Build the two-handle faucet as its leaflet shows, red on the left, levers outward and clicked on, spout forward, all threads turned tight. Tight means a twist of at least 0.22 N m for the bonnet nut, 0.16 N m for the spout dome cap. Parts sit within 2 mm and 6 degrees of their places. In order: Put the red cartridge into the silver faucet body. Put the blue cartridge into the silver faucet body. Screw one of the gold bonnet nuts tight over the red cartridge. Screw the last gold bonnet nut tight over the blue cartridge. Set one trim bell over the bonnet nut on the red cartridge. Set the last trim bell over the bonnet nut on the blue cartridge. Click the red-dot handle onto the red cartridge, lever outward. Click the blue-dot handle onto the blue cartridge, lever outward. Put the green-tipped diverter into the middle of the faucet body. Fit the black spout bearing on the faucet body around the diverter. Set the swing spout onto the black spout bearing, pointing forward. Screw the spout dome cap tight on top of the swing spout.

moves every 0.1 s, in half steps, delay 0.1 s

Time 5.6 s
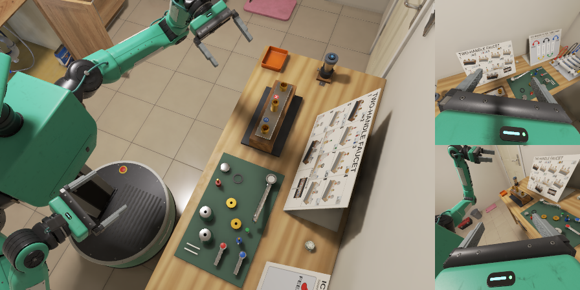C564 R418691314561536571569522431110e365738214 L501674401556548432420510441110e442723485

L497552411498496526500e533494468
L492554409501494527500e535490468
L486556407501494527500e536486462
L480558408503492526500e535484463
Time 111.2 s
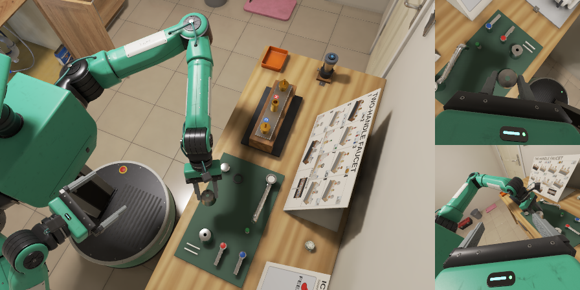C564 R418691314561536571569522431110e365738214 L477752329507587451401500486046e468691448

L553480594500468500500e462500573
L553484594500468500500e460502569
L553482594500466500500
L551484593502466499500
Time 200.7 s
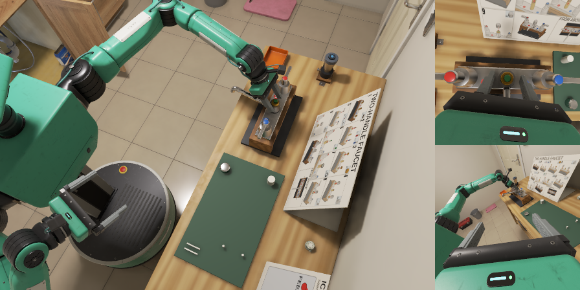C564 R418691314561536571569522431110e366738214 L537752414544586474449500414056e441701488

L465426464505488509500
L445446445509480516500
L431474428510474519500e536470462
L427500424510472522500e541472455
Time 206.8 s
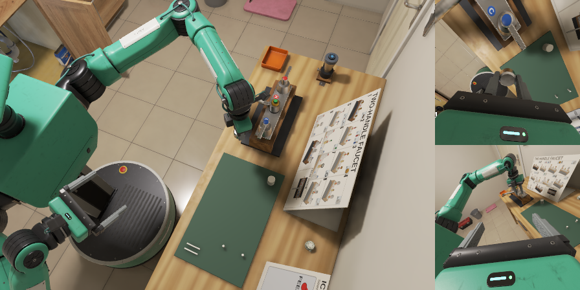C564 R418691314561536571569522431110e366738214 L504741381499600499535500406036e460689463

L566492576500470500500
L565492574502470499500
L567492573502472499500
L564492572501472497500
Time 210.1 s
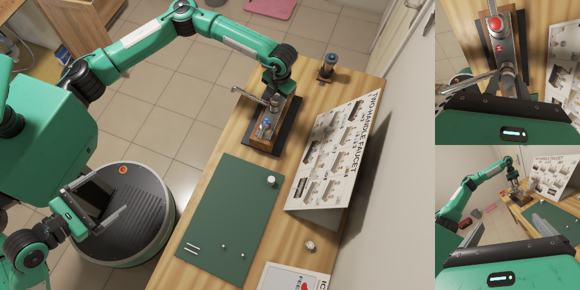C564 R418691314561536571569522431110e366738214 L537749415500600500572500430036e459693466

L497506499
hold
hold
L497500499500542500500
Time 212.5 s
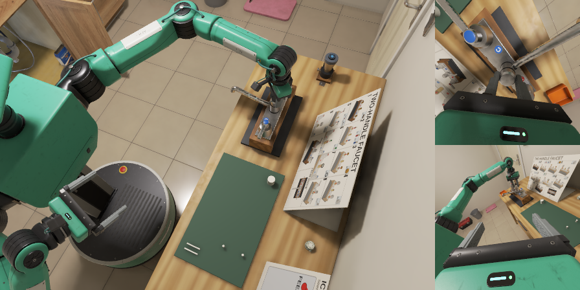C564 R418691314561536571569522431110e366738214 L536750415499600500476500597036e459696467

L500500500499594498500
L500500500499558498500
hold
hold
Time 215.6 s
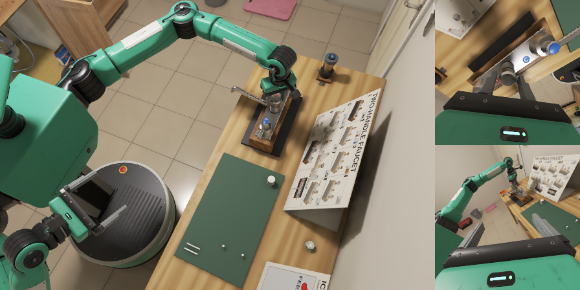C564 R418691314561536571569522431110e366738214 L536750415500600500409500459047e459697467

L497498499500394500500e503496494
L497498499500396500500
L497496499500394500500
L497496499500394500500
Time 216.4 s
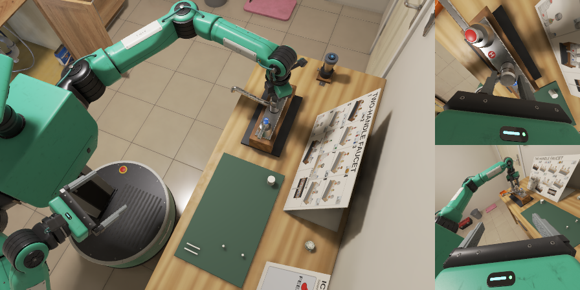C564 R418691314561536571569522431110e366738214 L536750415500600500546500411047e459696467

L497498499500396500500
L497498499500394500500e503492494
L497498499500392500500
L497496499500394500500
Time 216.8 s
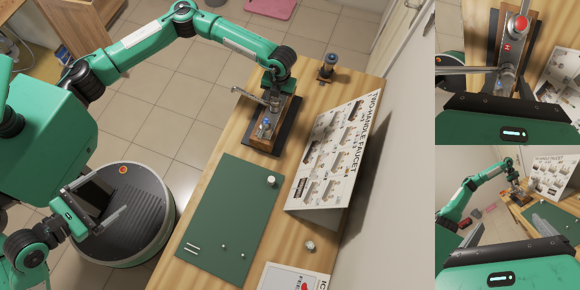C564 R418691314561536571569522431110e366738214 L536750416500600500596500472047e459695467

L497496499498394501500
L497498499498394501500
L497498499501404502500
L497498499501442502500
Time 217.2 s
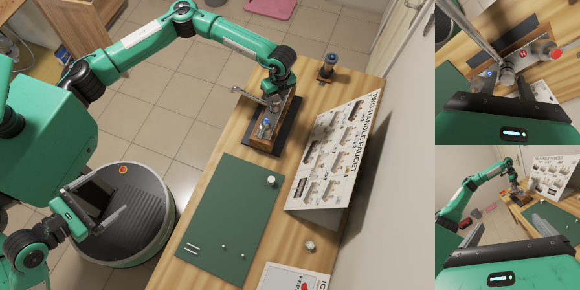C564 R418691314561536571569522431110e366738214 L536750415500600499587500550047e458695467

hold
hold
L496496500500500500460
L496496500500500500460
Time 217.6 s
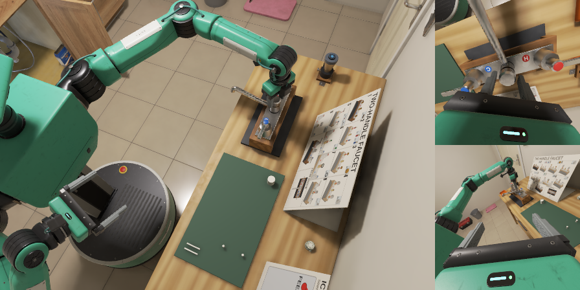C564 R418691314561536571569522431110e366738214 L536750415499600500577501563047e459695466

L497498499499500498460
L497498499499500498490
L497498499500512500490
L497498499502550499490e503494494
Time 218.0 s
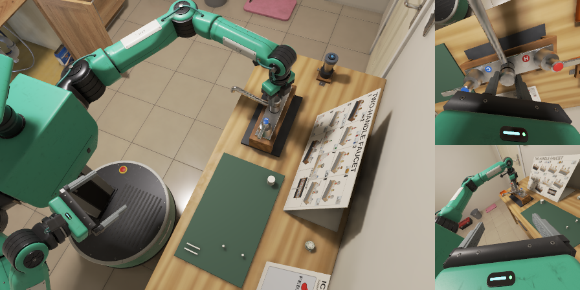C564 R418691314561536571569522431110e366738214 L536750416500600499578501563036e458695467

L497498499502588499500
L497498499502602499500
L497498499501608497500
L497498499501608497500
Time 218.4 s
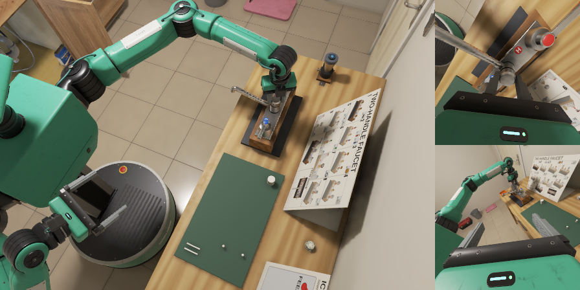C564 R418691314561536571569522431110e366738214 L536750416499600500600501502036e459695467

L497498499499606498500
L497498499499606498500e501498497
L497498499499606498500
L497498499499606498500
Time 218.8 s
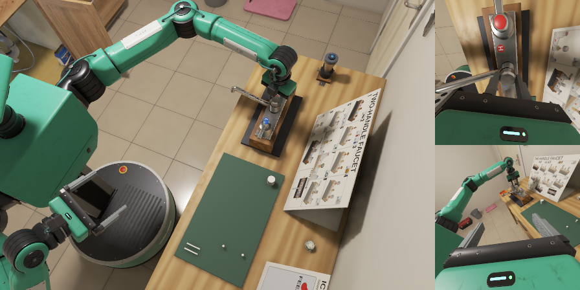C564 R418691314561536571569522431110e366738214 L536750416499600500570501429036e459695466

L497498499499606498500
L497498499499604498500
L497498499499606498500
L497498499499606498500e498500501
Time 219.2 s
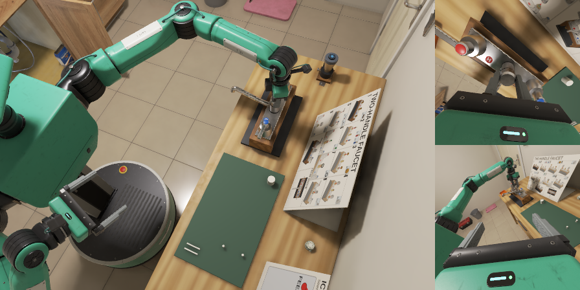C564 R418691314561536571569522431110e366738214 L536750415499600501497501400036e459696466

L497498499497606499500
L498498501497606499500
L498498501500608500500
L498498501500606500500
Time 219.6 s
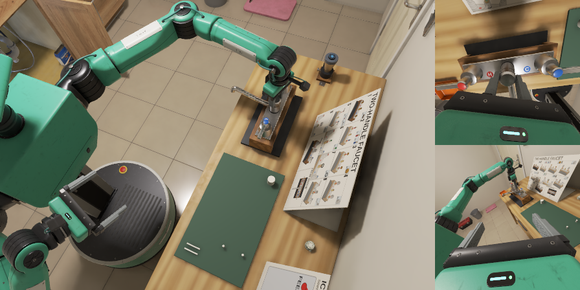C564 R418691314561536571569522431110e365738214 L536750415500600501425501434036e459697467

L498498501500604500500e501500497
L498498501500606500500
L498498501500606500500
L498498501500606500500
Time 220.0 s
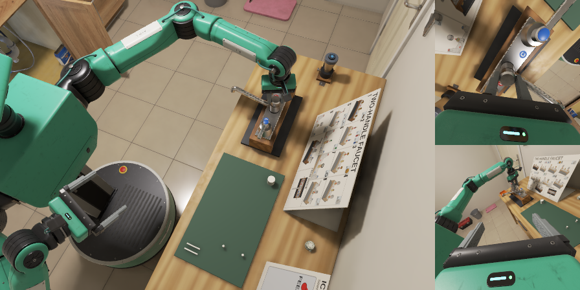C564 R418691314561536571569522431110e365738214 L536750415500600500400500509036e459697467

L498498501500606500500e503498494
L498498501499606498500
L498498501499606498500
L498498501499606498500
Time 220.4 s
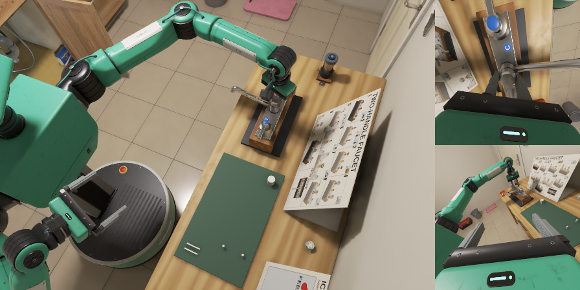C564 R418691314561536571569522431110e366739214 L536750415500600500438500579036e459697467

L498498501499606498500
L498498501499608498500e504498495
L498498501499596498500
L498498501499556498500
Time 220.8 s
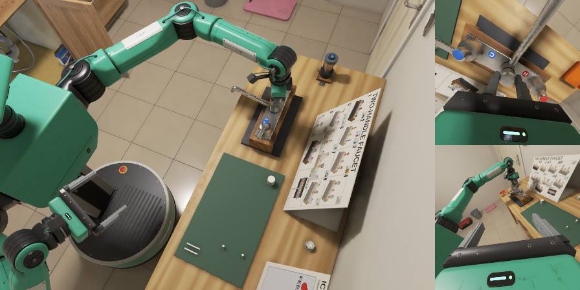C564 R418691314561536571569522431110e366738214 L536750415500600500514500599036e459698467

hold
hold
L498498501500500500511
hold
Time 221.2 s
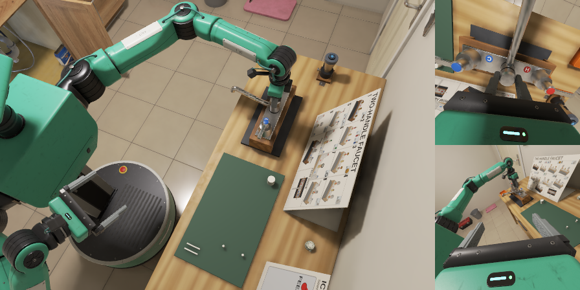C564 R418691314561536571569522431110e366738214 L536750415500600500530500595037e459698467

hold
L496496497499470498500
L496496497500426500500
L497498499500402500500
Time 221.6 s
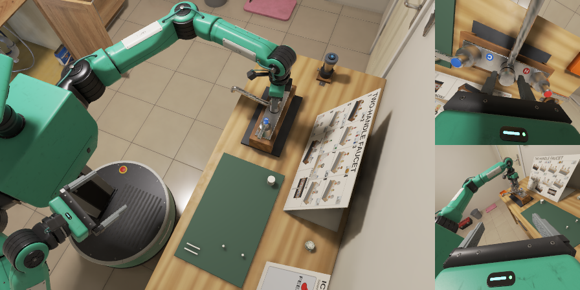C564 R418691314561536571569522431110e366738214 L536750416500600500513500599047e459698467

L499498498500396500500e505498493
L497498499500394500500
L497496499500394500500
L497496499498394501500e501496497
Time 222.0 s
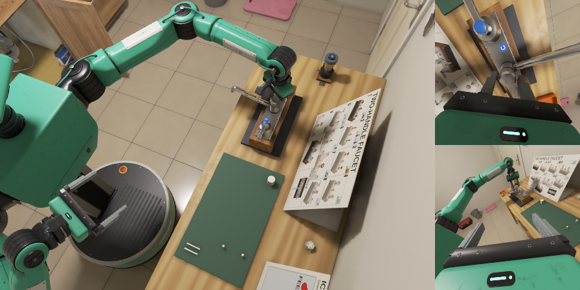C564 R418691314561536571569522431110e366738214 L536751416500600500438500578047e459698467

L497498499498394501500
L497498499500396500500
L497498499500396500500
L497496499500394500500e503492494
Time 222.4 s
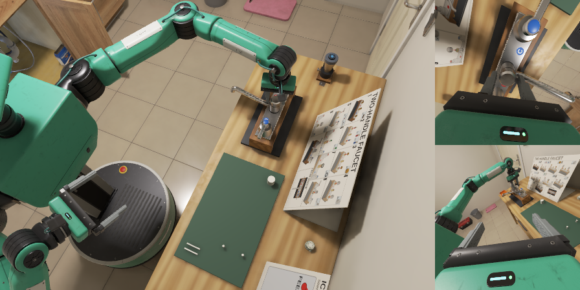C564 R418691314561536571569522431110e365738214 L536751416500600500400500509047e459697467

L497496499500394500500
L497496499500394500500
L497498499500394500500
L498498501500394500500
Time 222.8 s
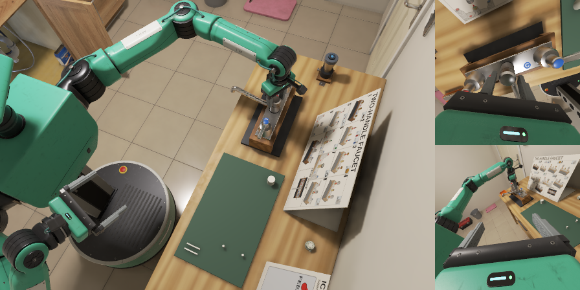C564 R418691314561536571569522431110e366738214 L536750416500600500425500434047e459696467

L497496499500394500500
L497496499500394500500
L497498499500394500500e505492493
L497498499500394500500
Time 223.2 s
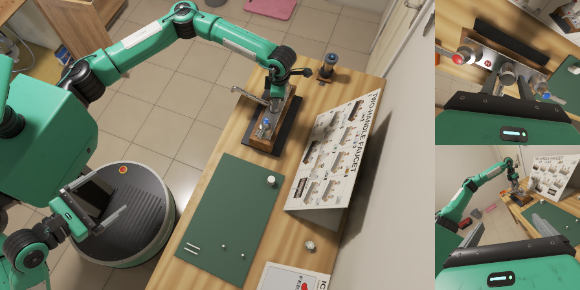C564 R418691314561536571569522431110e366738214 L536750416500600500497500400047e459697467

L497496499500394500500
L497498499501394502500
L497498499500394500500
L497496499500394500500
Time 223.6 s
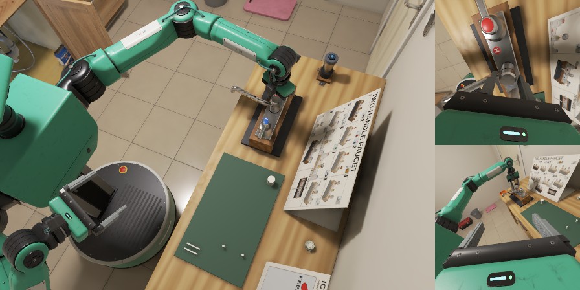C564 R418691314561536571569522431110e366738214 L536751416500600500570501429047e459696467

L497496499500394500500e503494494
L497498499500394500500
L497496499498394501500
L497498499498394501500
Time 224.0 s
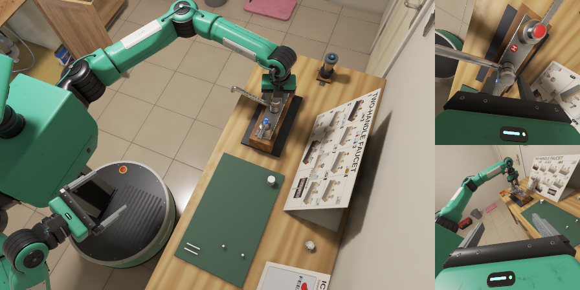C564 R418691314561536571569522431110e366738214 L536750415500600500600500502047e459695467

L497498499500394500500
L497498499501422502500e502496495
L497498499500466500500
hold
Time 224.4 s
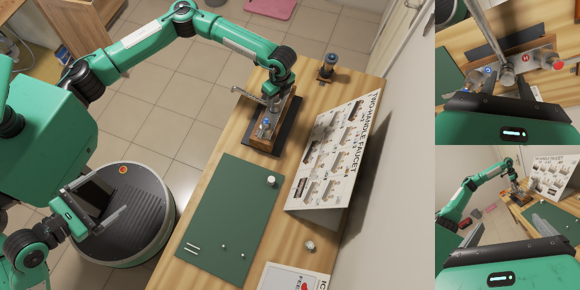C564 R418691314561536571569522431110e366738214 L536750415500600500578500563047e459695467

L496496500500500500460
L498496501500502500460
L497496499500502500463
hold
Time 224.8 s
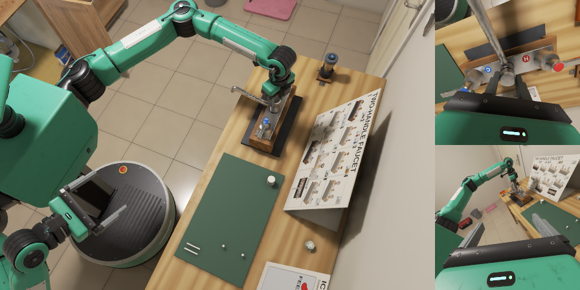C564 R418691314561536571569522431110e366738214 L536751416500600500578500563036e458695467

hold
L497496499500528500500
L497496499500572500500
L497496499500598500500
L497496499500604500500e503498494
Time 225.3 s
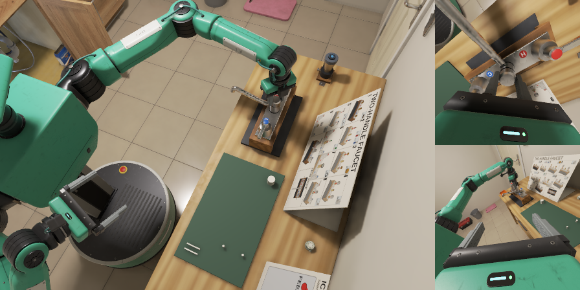C564 R418691314561536571569522431110e366738214 L536751416499600500595501532036e459695467

L497496499499608498500
L497496499501608497500
L497496499501606497500
L497496499499606498500
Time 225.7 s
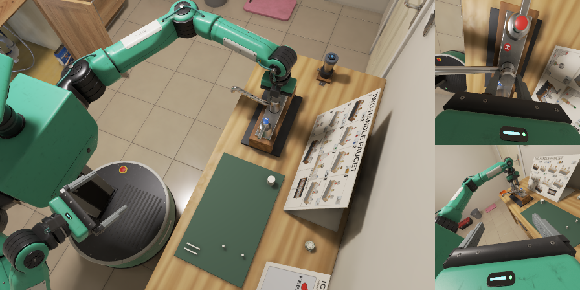C564 R418691314561536571569522431110e366738214 L536751416499600500588501453036e459696467

L497496499499604498500
L497496499499606498500e501498497
L497496499499606498500
L497496499499606498500
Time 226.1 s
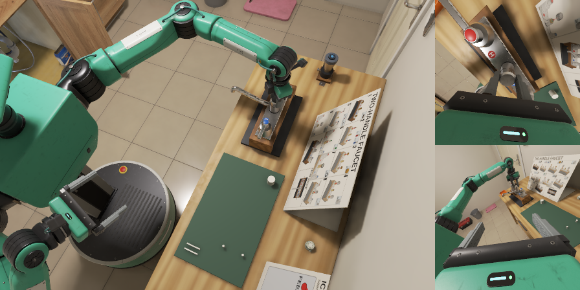C564 R418691314561536571569522431110e366738214 L536751415499600501527501404036e459696466

L497496499499606498500
L497496499499606498500
L498496501499608498500e503496496
L498496501499606498500
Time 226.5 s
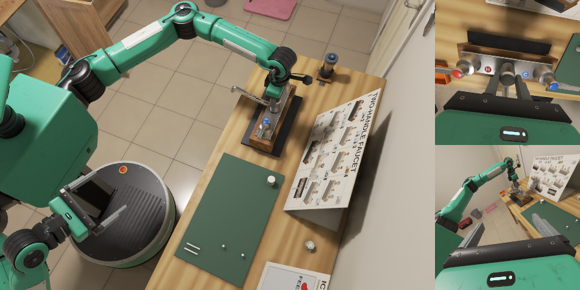C564 R418691314561536571569522431110e366738214 L536751415500600501449501414036e459697467

L498496501499606498500
L498496501500606500500
L498496501500606500500
L498496501500604500500
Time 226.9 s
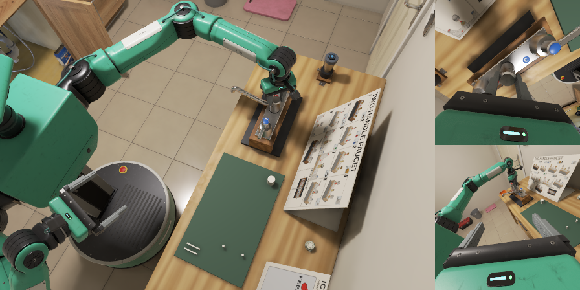C564 R418691314561536571569522431110e366738214 L536751415500600500402500479036e459697467

L498496501500606500500
L498496501500608500500e503498494
L498496501499608498500
L498496501499606498500
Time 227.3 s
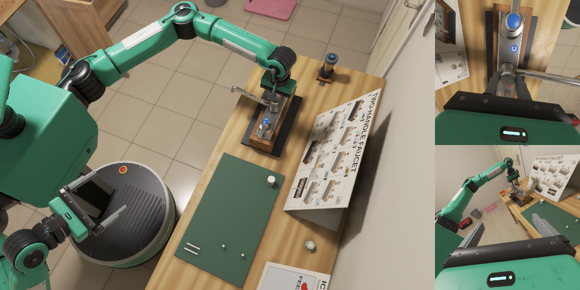C564 R418691314561536571569522431110e366738214 L536751415500600500418500557036e459697467

L498496501499606498500
L498496501499606498500
L498496501499606498500e503498496
L498496501499606498500
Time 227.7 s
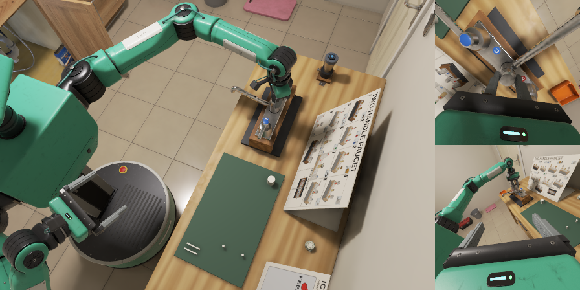C564 R418691314561536571569522431110e366738214 L536751415499600500484500599036e459698467

L498496501499578498500
L498496501499534498500
hold
hold
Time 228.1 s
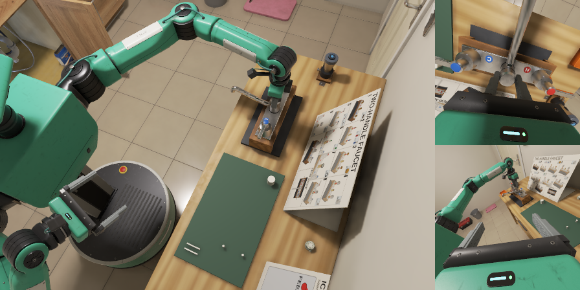C564 R418691314561536571569522431110e366738214 L536751415500600500530500595036e459698467

L498496501499498498511
hold
hold
L496498497500500500500
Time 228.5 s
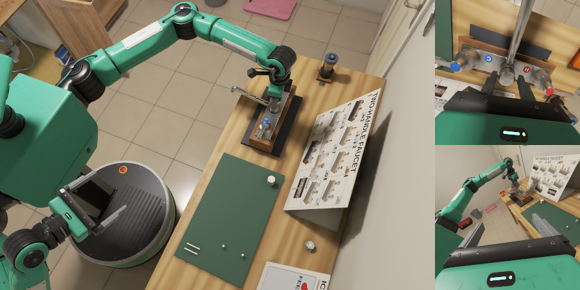C564 R418691314561536571569522431110e366738214 L536751416500600500529500596047e459698467

L496498497500490500500
L497498499500454500500
L497498499500418500500
L497498499500402500500e505492493
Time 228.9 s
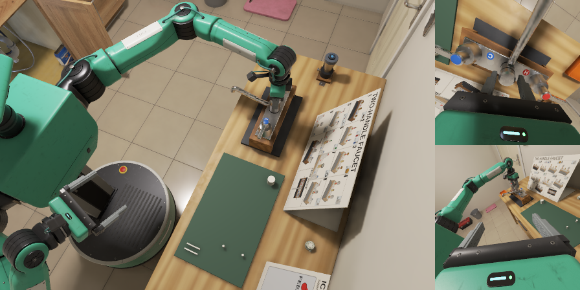C564 R418691314561536571569522431110e366738214 L536751416500600500506500600047e459698467

L497496499500398500500
L497496499498400501500
L497498499498400501500
L497498499500400500500
